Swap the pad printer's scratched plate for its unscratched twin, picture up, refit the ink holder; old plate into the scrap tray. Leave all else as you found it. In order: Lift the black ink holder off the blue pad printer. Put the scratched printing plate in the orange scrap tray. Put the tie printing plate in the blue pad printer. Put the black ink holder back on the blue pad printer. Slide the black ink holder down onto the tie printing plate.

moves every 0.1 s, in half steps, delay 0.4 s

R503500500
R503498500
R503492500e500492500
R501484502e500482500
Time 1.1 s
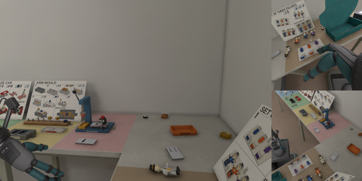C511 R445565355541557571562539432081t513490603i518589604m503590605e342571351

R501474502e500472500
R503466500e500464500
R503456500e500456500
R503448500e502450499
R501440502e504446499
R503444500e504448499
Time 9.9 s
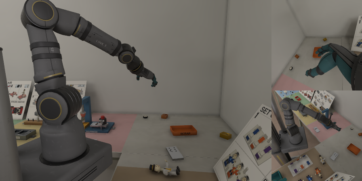C511 R511534473491557582594532488064t513501604i518578605m503577605e433471392

R463542537504496495500
R442552542501498492500
R419558542499500488500
R400556533495502486500
R392550525492502486500
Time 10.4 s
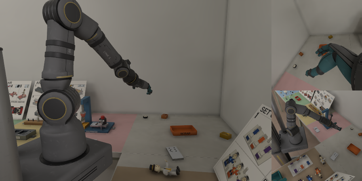C511 R506545484491554584596528492064t513501604i518578605m503577605e449471392

R387546518492504486500
R385544515491506484500
R382542512489506485500
R382542512489504485500
R386542514491504487500
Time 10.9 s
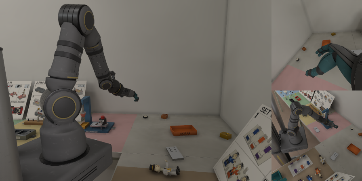C511 R487558493496556583598519492064t513501604i518578605m503577605e455473400

R395550515491504487500e491562596
R420566519493504490500e489574597
R448578523497502492500e489580587
R476572522
R495554516
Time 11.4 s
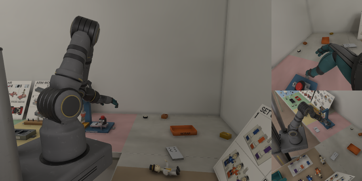C511 R459569496507562578599506487064t513501604i518578605m503577605e457481418

R503528508
hold
hold
R502498499
hold
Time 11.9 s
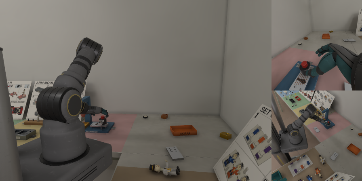C511 R447584501512564576599500485064t513501604i518578605m503577605e454497436

hold
R503496500
hold
hold
R502500499
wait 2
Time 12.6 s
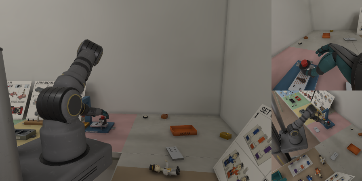C511 R447586501512564576599500485064t513501604i518578605m503577605e455498436

R503510510t500503500i500497500m500498500
R502522523t500505500i500498500
R503534535t500502500
R502540540498500501500t500504500i500498500m500498500
R503538538t500499500i500499500m500499500
R502530530
R502516516t500499500
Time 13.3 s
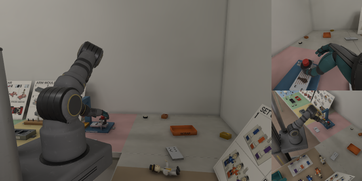C511 R448588504512564576599500485059t513504604i518576605m503576605e454499438

R502506506
hold
Rt500503500i500497500m500497500
Rt500508500i500492500m500492500
Rt500512500i500488500m500488500
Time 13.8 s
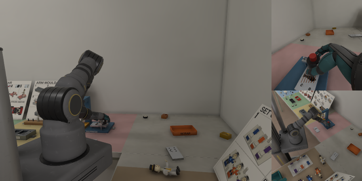C511 R448595511511565575599500485058t513504604i518575605m503575605e453508443

Rt500512500i500488500m500488500
Rt500503500i500498500m500499500
Rt500507499i500497499m500500499
R500498500t501513498i500494499m500498499
Rt501515497i500491498m500496498
Rt501516497i500488498m500493499
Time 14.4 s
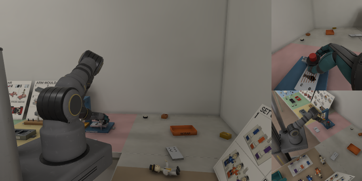C511 R448595511511565575599500485040t513513605i518565606m503565606e453508443

hold
Rm500493499
Ri499488498
Rt502516497
hold
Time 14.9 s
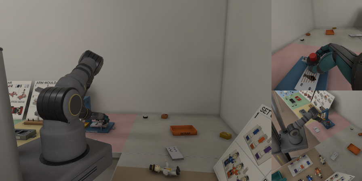C511 R448595511511565575599500485038t513515604i518565605m503565605e453508443

R502496499
R502484499
R502468499
R504450499
R515442497
R550458491
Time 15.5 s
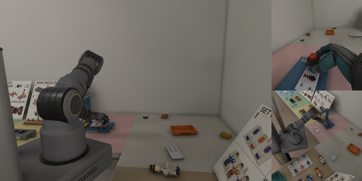C511 R448595511511565575599500485038t513514604i517565605m503565605e453508443

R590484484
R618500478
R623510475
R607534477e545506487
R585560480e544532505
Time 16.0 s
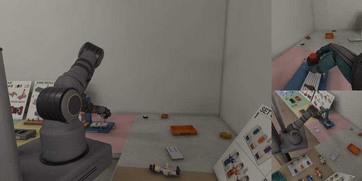C511 R453585510511565575599500485038t513514604i517565605m503565605e455500438

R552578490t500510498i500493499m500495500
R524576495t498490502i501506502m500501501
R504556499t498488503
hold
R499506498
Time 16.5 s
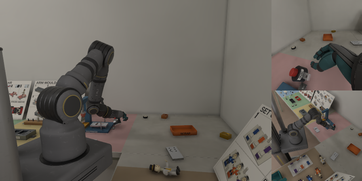C511 R477593505511565575599500485014t514529602i517554603m503559604e466499433

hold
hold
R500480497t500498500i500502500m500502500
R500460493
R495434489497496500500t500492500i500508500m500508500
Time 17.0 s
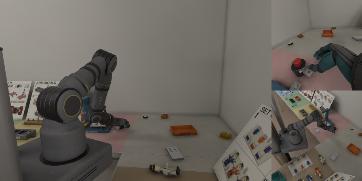C511 R479602505511565575599500485028t512519604i518560605m503560605e468507437

R489422488494490499500t500488500i500512500m500512500
R478436496488480497500t501484500i500516500m500516500
R469462508484470495500
R462480515481464494500
R460484517479464495500t500497500
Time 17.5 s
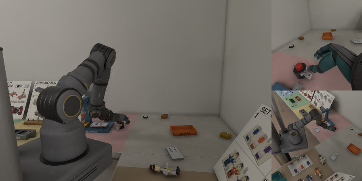C511 R478594504510565575599500486037t512515605i518564605m503564605e467501434

R460484517479464495500
R460484517479464495500
R460484517481462494500
R462484515481462494500
R463484514481464494500
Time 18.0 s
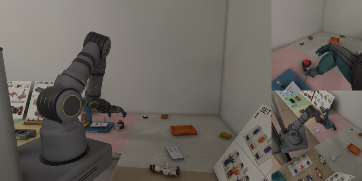C511 R469586506495575566599496512065t513500605i518578605m503578605e464491427

R466486515481464494500
R466484515481464491500
R469484512483462490500
R469484512485462489500
R473486510483464487500
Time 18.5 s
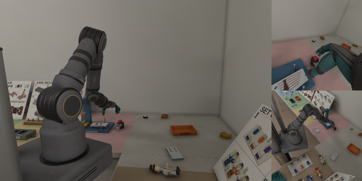C511 R459583509482585549591496541066t513500605i518578605m503578605e461487424

R475486510485464486500
R477484509487464485500
R479484508487462485500e500498497
R479486505488462484500
R481488504488464484500
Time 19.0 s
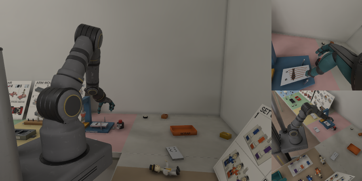C511 R452580511478593530574496567066t513500605i518578605m503578605e458485423

R484486505490464483500
R484486505489464481500
R485486503489462481500
R484490502489464481500
R485496503490464483500
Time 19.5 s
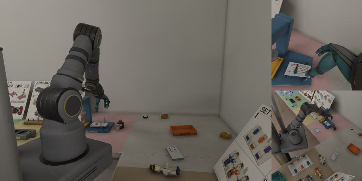C511 R446577512484598514550496586066t513500605i518578605m503578605e457484422

R487526502491470487500
R491556501493478490500
R493564500496488495500
R498552501
R502530499
